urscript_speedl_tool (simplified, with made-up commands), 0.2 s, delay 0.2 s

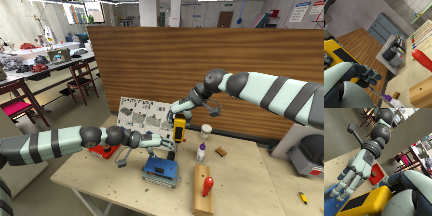R 60 323 362, -1 100 1, -98 -1 19, 35, tips 14 9 105, 19 57 105, 4 58 105, -9 58 102. L 7 436 322, 51 86 2, -85 51 -15, 65, tips 13 -1 105, 20 -78 106, 5 -79 105, -8 -34 55. Base. Camera 673, 0 57 83, 100 0 0

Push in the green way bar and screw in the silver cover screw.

right: speedl(in_tool([-0.027, 0.108, 0.119, 0.02, -0.01, 0.06]), a=5)
right: rq_move(191)
right: set_thumb([0.000, 0.000, 0.000])
right: set_index([0.000, 0.000, 0.000])
right: set_middle([0.000, 0.000, 0.000])
right: set_ring([0.000, 0.000, 0.000])
left: speedl(in_tool([-0.047, 0.168, 0.044, -0.42, -0.22, -0.51]), a=5)
left: rq_move(49)
left: set_thumb([0.000, 0.000, 0.000])
left: set_index([0.000, 0.000, 0.000])
left: set_middle([0.000, 0.000, 0.000])
left: set_ring([0.000, 0.000, 0.000])
set_base([0.000, 0.000, 0.00])
